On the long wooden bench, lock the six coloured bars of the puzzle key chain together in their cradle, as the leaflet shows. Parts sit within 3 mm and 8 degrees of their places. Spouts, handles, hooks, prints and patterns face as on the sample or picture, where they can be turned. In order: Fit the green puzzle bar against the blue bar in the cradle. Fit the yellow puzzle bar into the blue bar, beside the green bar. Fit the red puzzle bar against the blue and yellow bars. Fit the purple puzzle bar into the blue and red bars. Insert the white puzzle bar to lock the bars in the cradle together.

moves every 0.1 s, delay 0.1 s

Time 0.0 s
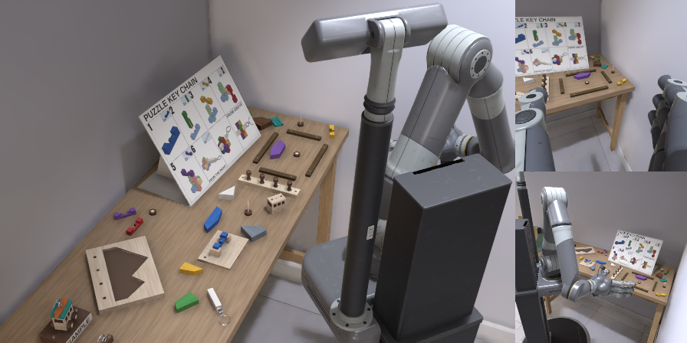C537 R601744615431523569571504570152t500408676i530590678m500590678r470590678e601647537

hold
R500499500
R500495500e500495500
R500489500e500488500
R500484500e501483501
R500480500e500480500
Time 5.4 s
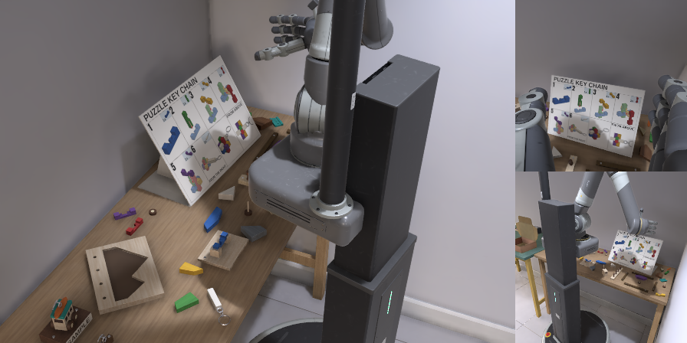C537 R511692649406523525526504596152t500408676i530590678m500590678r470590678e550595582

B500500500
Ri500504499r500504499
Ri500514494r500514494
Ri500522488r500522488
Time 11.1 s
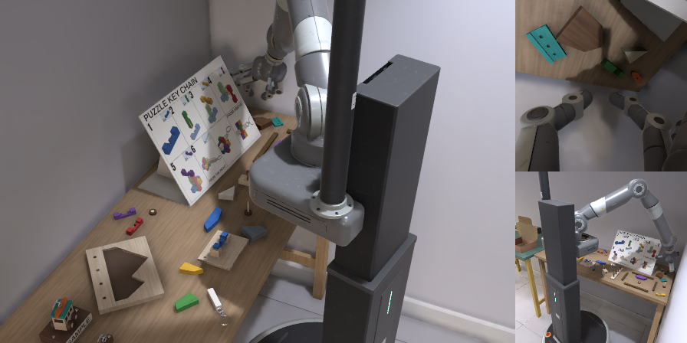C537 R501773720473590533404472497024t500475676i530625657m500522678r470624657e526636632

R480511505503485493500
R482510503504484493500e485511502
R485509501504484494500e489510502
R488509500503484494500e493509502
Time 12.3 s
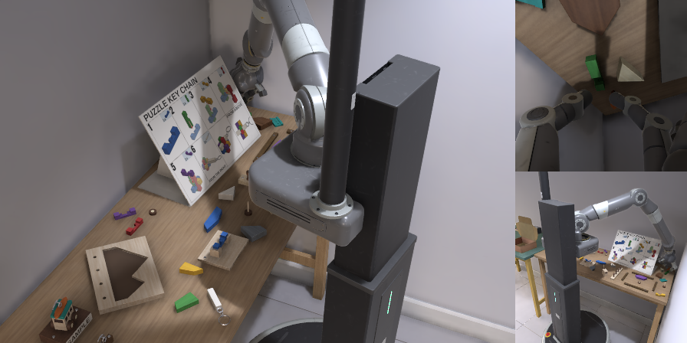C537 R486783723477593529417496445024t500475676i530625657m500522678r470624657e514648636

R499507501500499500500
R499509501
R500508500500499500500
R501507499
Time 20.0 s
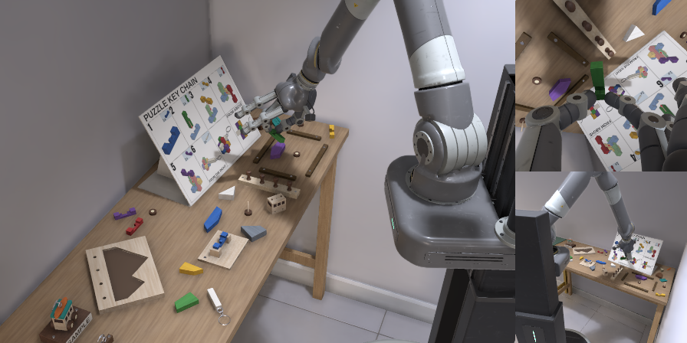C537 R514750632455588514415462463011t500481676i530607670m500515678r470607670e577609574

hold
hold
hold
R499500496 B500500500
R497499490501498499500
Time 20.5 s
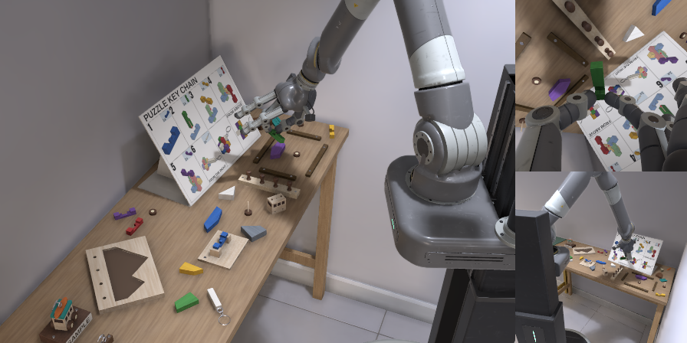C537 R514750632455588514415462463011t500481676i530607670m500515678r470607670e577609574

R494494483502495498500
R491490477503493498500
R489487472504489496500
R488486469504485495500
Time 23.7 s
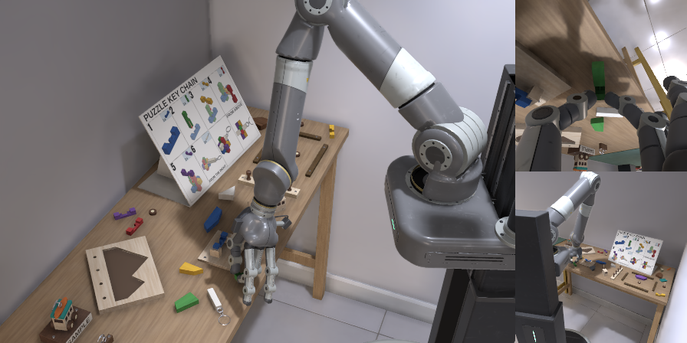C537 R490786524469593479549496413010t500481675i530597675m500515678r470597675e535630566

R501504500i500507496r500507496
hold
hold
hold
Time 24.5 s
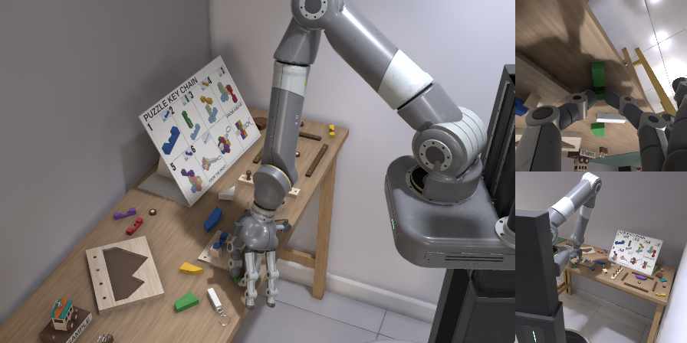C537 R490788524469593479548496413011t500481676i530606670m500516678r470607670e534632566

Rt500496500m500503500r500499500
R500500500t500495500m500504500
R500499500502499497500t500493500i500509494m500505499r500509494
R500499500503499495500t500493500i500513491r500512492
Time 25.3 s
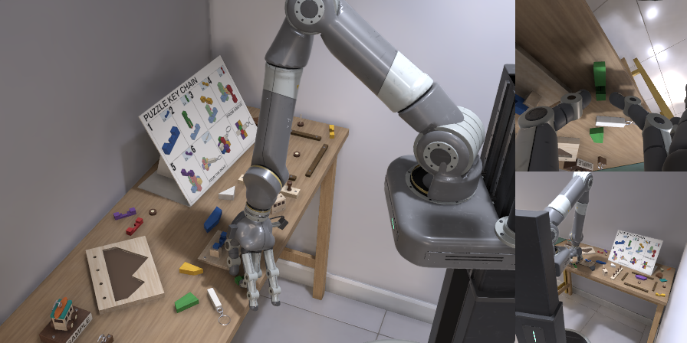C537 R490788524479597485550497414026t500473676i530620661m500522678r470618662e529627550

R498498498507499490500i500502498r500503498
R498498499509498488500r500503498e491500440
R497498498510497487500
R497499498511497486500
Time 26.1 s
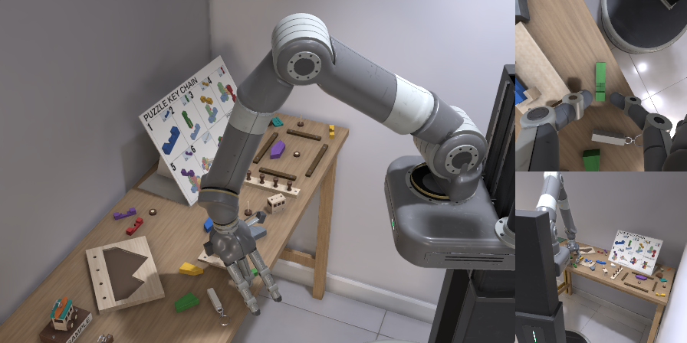C537 R489787523516598510555499416024t500475676i530625657m500523678r470625657e520630506

R498503498511498485500
R498503498511498487500
R499503499509498489500
R500503500507498491500
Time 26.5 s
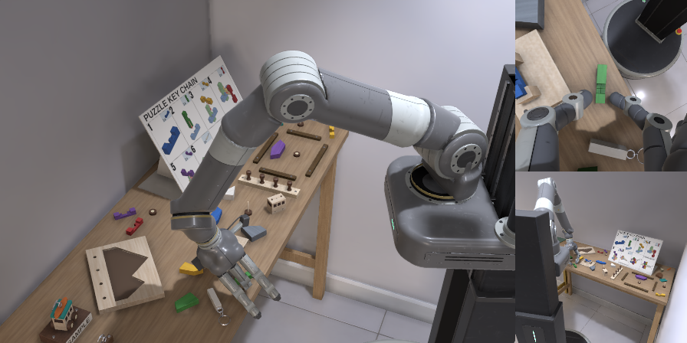C537 R489788523535590525558500419024t500475676i530625657m500523678r470625657e516642493

R500503500505499494500
R500501500503499497500
R500500499
hold
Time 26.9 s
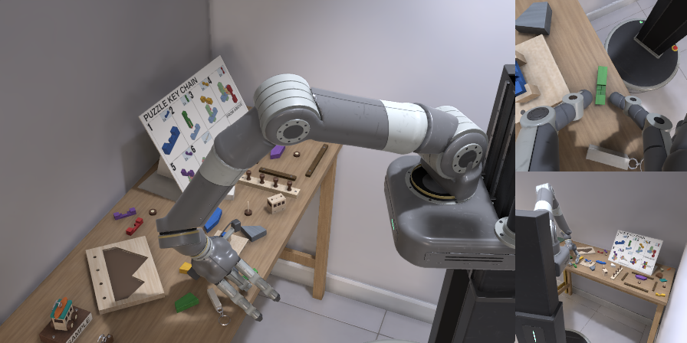C537 R489788523543584533560501420024t500475676i530625657m500523678r470625657e514649489

hold
R500502500499502499500t500503500m500497500
R500503500499504499500t500505500m500495500
Rt500505500m500495500
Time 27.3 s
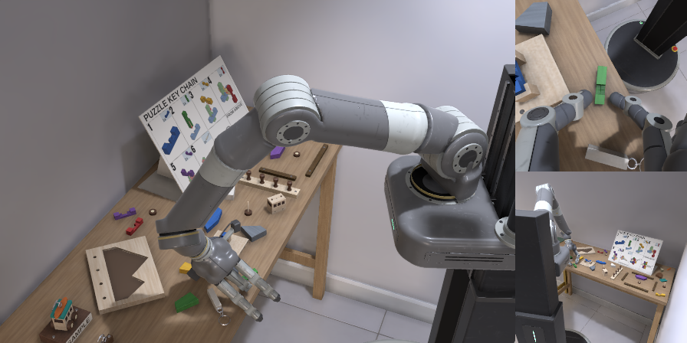C537 R489789523544584532559500419024t500475676i530625657m500522678r470625657e513649489

R501503500500501500500t500505500m500495500
R501503499t500505500m500495500
Rt500505500m500495500
Rt500506500m500494500
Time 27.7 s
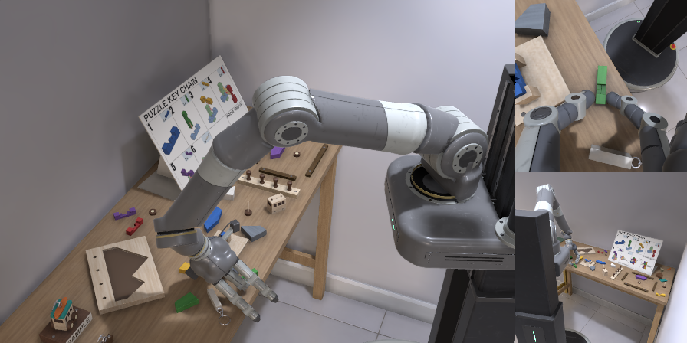C537 R489789523545584532557501418015t500478676i530625657m500517678r470625657e513650490

Rt500502499m500498499
R502502499t500504498i500498502m500495497r500498502
R502497499t500507497i500493506m500491496r500494505
R501490499t500509496m500488495r500493506
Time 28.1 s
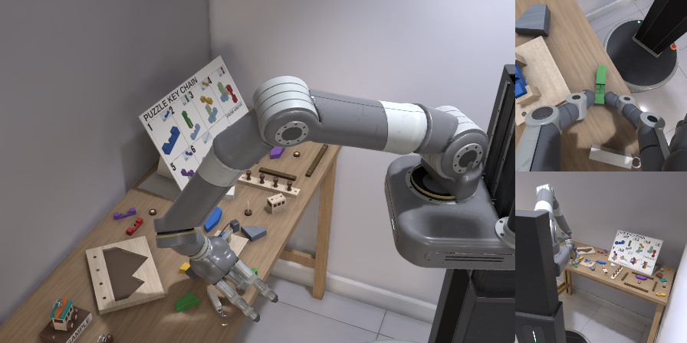C537 R489789523545584532557501418012t500479676i530625657m500514678r470625657e513650490

R500489501t500507497i500492506m500491496r500493506e504492499
R500493502499500501500t500504499i500492506m500495498r500492506
R498493505499501504500t500503499i500492506r500492506
R497491508499502508500i500492505r500495504
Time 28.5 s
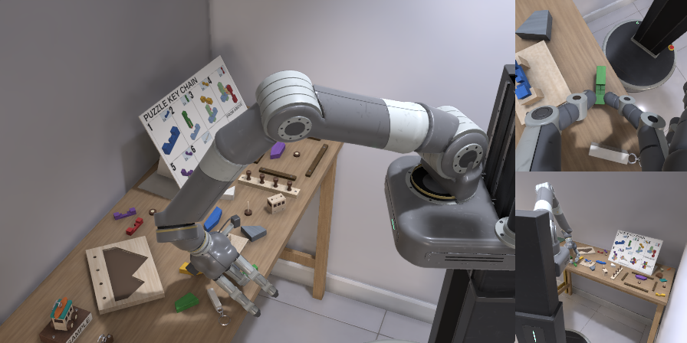C537 R489785523544584531557500418010t500481675i530616664m500514678r470617664e515647490

R497490511498503512500i500493504r500495503
R497490512497504516500r500498501
R497490513497506517500t500504499r500501499
R497490513498507517500t500505499i500498501m500493498r500497501
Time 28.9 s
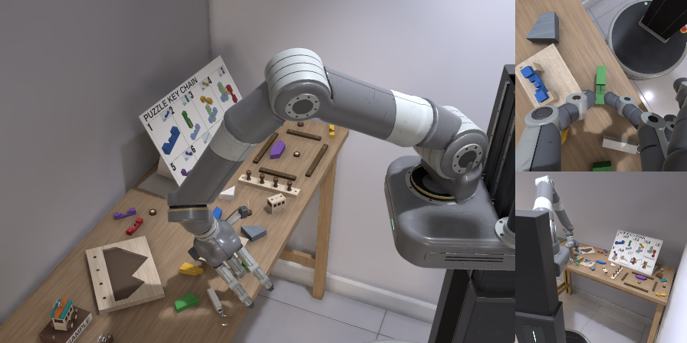C537 R487782527533590528554506416011t500480676i530607669m500514678r470611668e519636493

R497490513498507517500t500505498i500496503m500492497r500494503
R497490512497508517500t500506498i500494504m500491497r500492505
R497490513497509516500t500507497i500493504m500490496r500492505
R497490513497509516500i500493503m500488495r500492504
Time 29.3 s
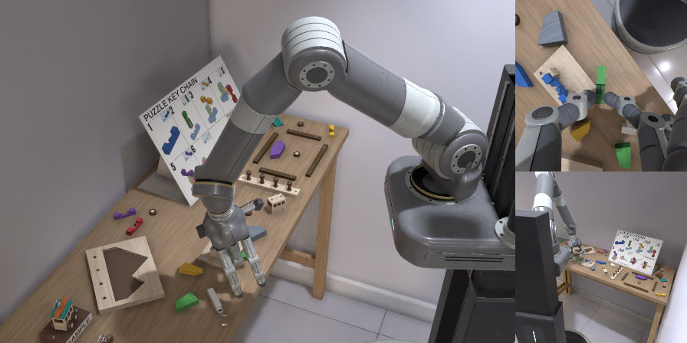C537 R485777533508597521539517410010t500481676i530604672m500514678r470605671e526625499

R497490512497509516500t500507497i500495502r500494503
R497490512498510515500i500496502r500495502
R497491512498510515500r500496502
R497491510497510516500
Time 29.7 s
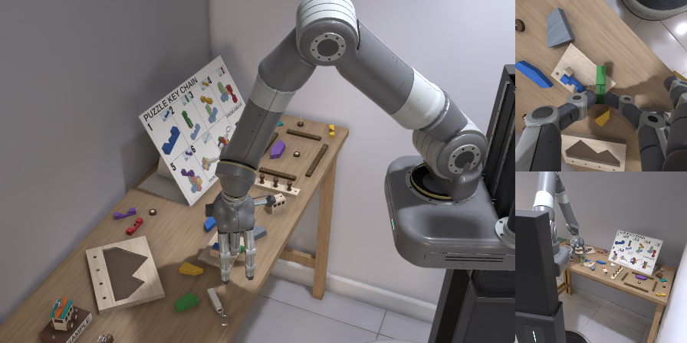C537 R484773539488598518521520404010t500481675i530597675m500514678r470598675e531617506

R498492510497510516500
R498492510498509515500
R498493509498509515500e505494525
R498494508498510516500
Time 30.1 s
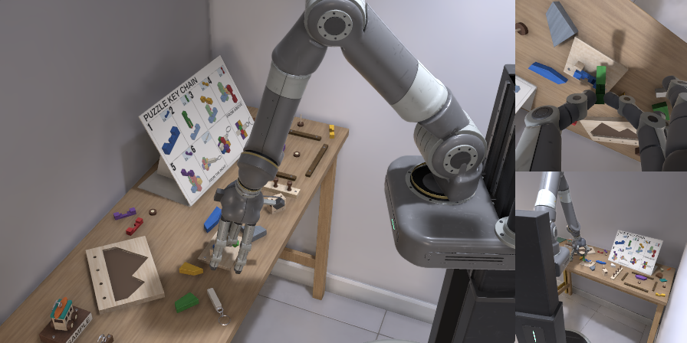C537 R482769543468593518501520402010t500481675i530595676m500514678r470595676e535612515

R499495508498509516500
R499495507498508516500
R498496506498508516500
R498497506499508516500
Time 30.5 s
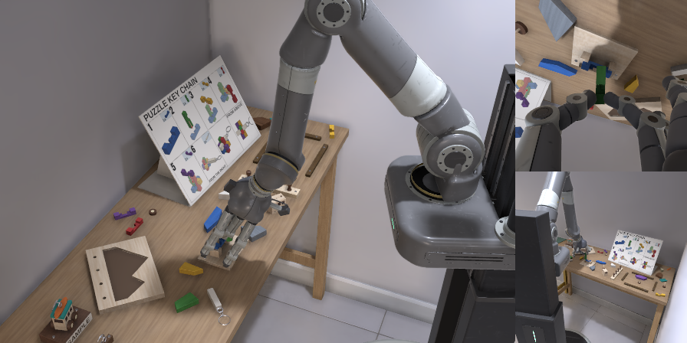C537 R481766547450584522483515403010t500481675i530595676m500514678r470594676e536612524

R499498506499508516500
R500499505499507516500
R499500505500506516500e479523512
R499501504500506515500
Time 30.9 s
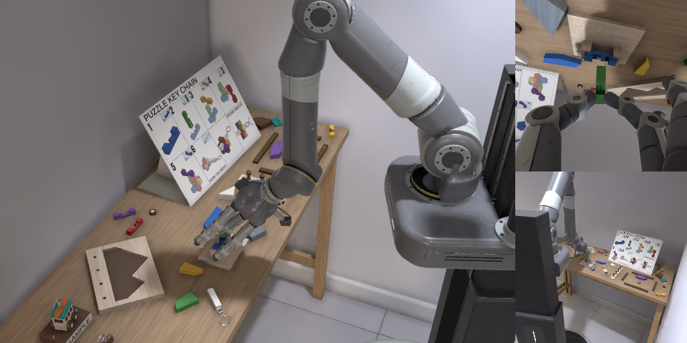C537 R480765549434570528468507406010t500481675i530595676m500514678r470594676e530618529

R499503504500505513500
R499504502500503510500
R499504502
R499503502501500502500
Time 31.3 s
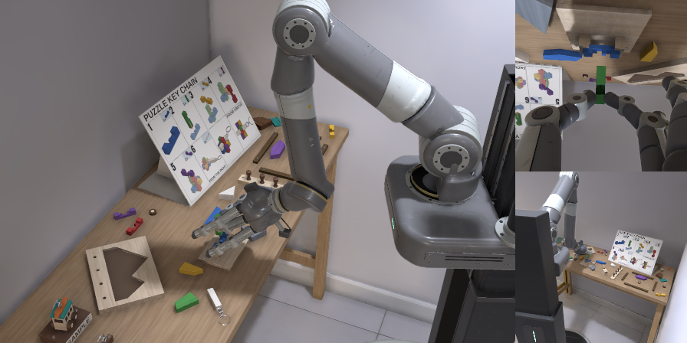C537 R480766551425557533460500408010t500481675i530595676m500514678r470594677e522628532

R500501501t500505498m500492497
Rt500503499i500503498m500495498r500504498
Ri500507497r500508496
Ri500509496r500509495
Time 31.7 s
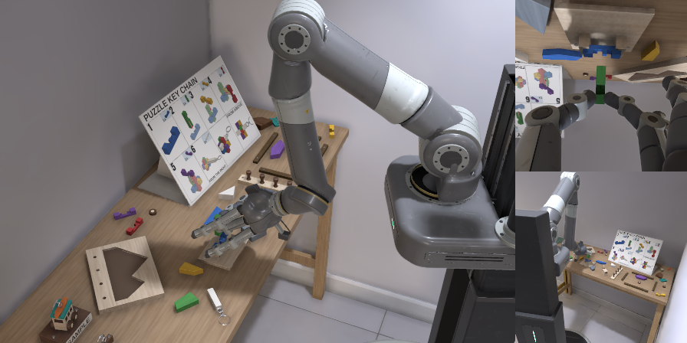C537 R480767551424555533460500408010t500481675i530595676m500514678r470595676e520630533

R500501500500500501500i500508496r500508496
R499505500501501503500
R499508500502501504500i500503498r500504498
R499509500
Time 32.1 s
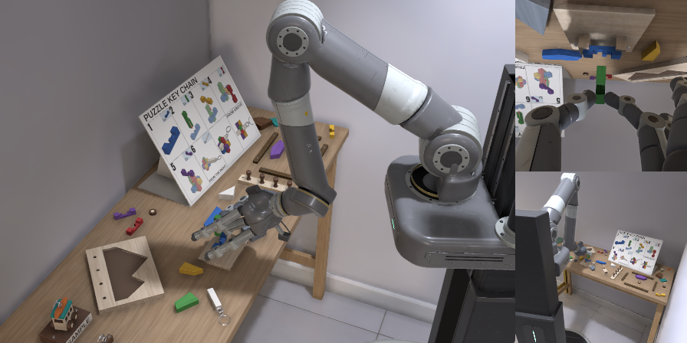C537 R479767551423554534460500409011t500480676i530605672m500514678r470605671e519633533

R500509500
R501508500500500501500
R500508500
R500509500
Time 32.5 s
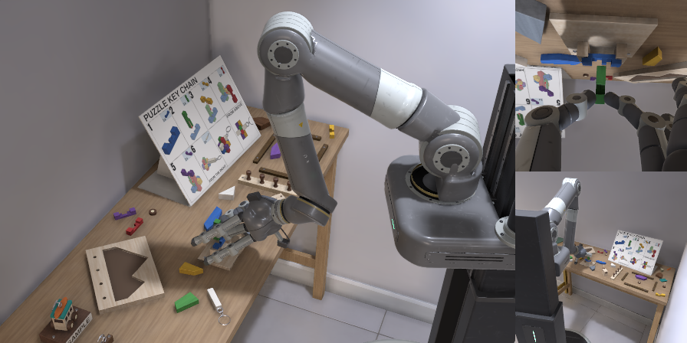C537 R479771551421551535459500409011t500480676i530606671m500514678r470606670e515639533

R501509500
R501510500
R501510500e495511504
R501509500e496510504
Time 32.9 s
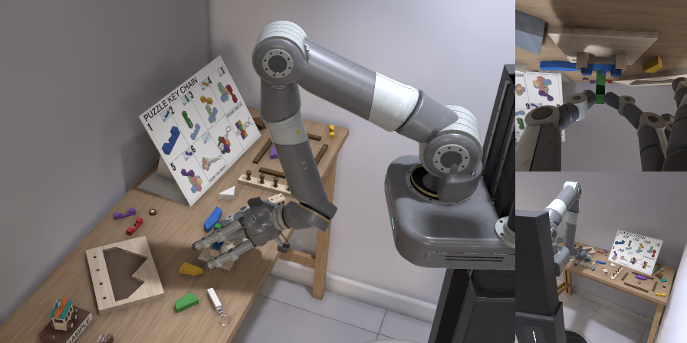C537 R479775551421551535459500409011t500480676i530606671m500514678r470606670e512644534

R501507500e497507502
Re498504501
hold
hold
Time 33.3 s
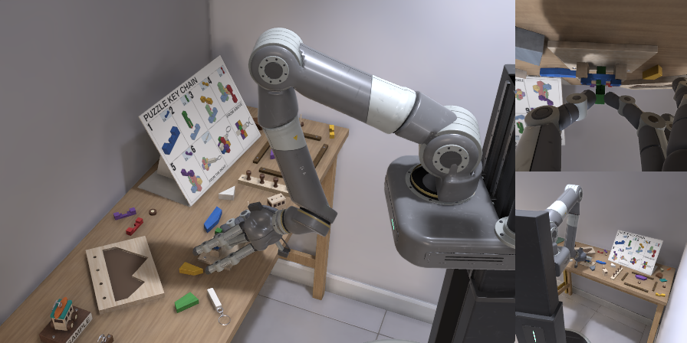C537 R480778551421551535459500409011t500480676i530606671m500514678r470606670e511647535

hold
R500501500t500502499m500497499
Rt500501500m500499500
Rt500498500m500502500
Rt500497500m500503500
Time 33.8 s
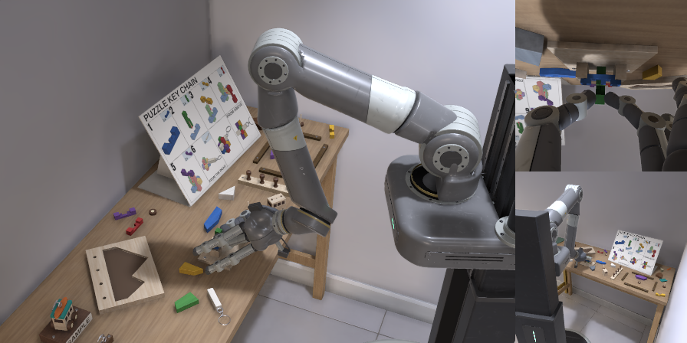C537 R480779551421551535459500409011t500480676i530606671m500515678r470606670e511648535

Rt500495500m500504500
Rt500493500i500505497m500508500r500505497
Rt500496500i500512492r500511492
Ri500514490r500514490
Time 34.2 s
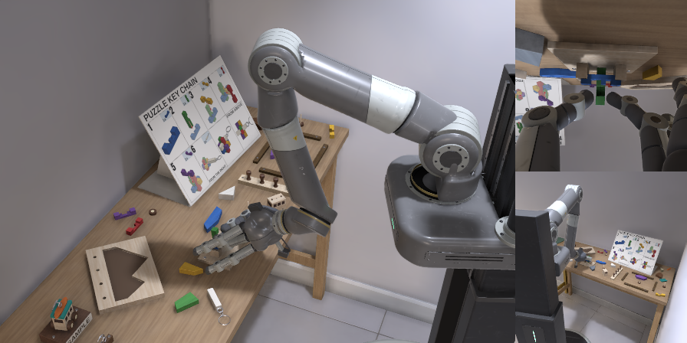C537 R480779551421551535459500409020t500476676i530607670m500519678r470607670e511648535

Rt500499500i500512491r500512491
Ri500508493r500509493
R500498499t500501500i500505495m500498500
R502491499t500504499i500501499m500493498r500501500
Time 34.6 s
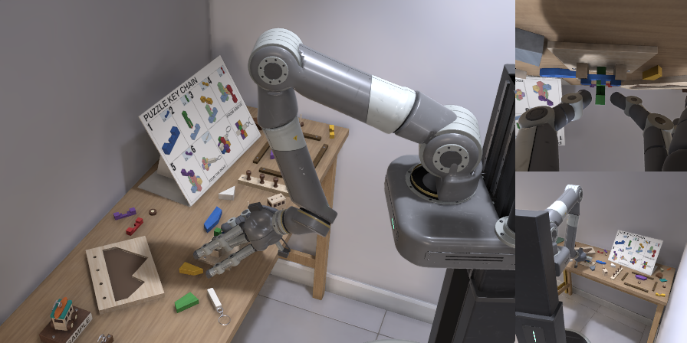C537 R480779551421551535459500409027t500474676i530621660m500524678r470622660e511648535

R504485498t500501500i500502498m500499500r500502499
R505483499t500501500
R504485502499501499500
R502489509498503498500
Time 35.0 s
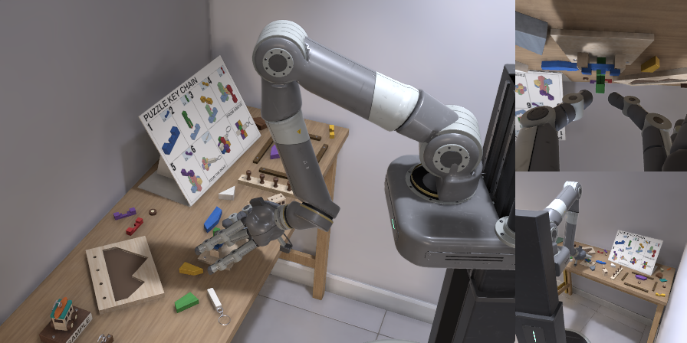C537 R481773550421551535459500409023t500475676i530624657m500521678r470623658e513642534

R502492518496505497500
R503494531493508496500e520476519
R505496541491510494500e525473524
R507498546490512493500e526474523
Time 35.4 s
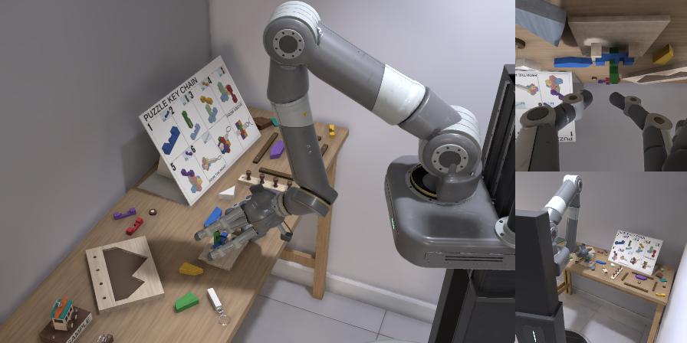C537 R482770558426556537452496412024t500475676i530624657m500523678r470624657e520633538

R509499546490512493500e524477521
R511500547490512494500e523482521
R513501549491512494500e522486522
R515502551492512494500
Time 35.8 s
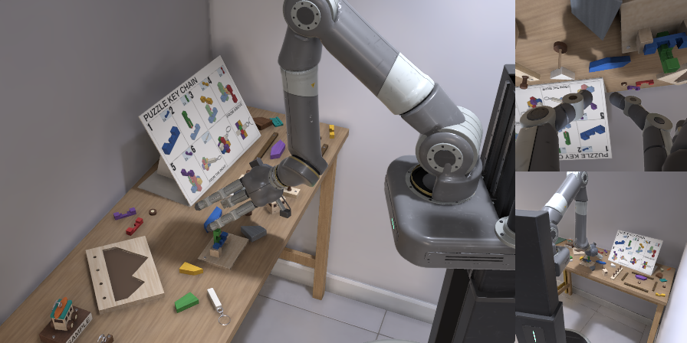C537 R487769579439568540437488423024t500475676i530624657m500523678r470624657e530623548

R517502549492512495500
R518502549492511495500
R519503549493511495500
R520503549494511495500
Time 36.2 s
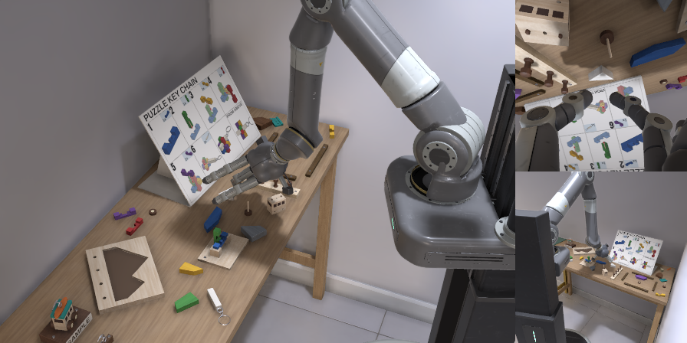C537 R495771601452578541423485437024t500475676i530624657m500523678r470625657e539620558

R521503547494511496500
R523503547494511496500
R525503547494510496500
R525503546495510496500
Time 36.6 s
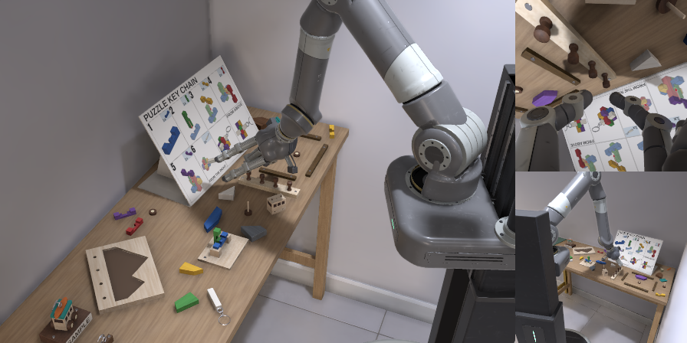C537 R503772619462583540414485451024t500475676i530624657m500523678r470625657e546620568

R526503545495511496500
R527503544495511496500
R529503544496511496500
R531504542496512496500
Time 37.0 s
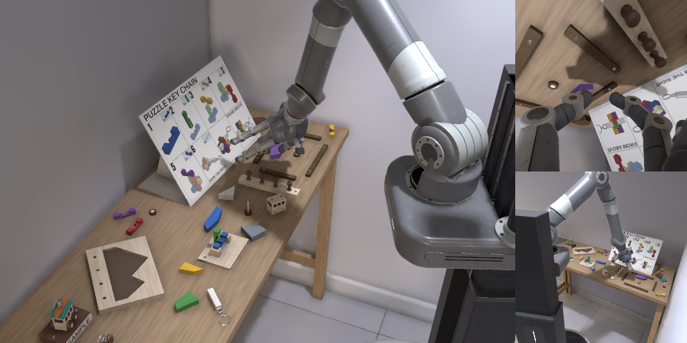C537 R517774642475589538406488468024t500475676i530624657m500523678r470625657e555623578

R531503541496512496500
R533503540496512496500
R534503539496512496500
R535504537497513495500e503515514
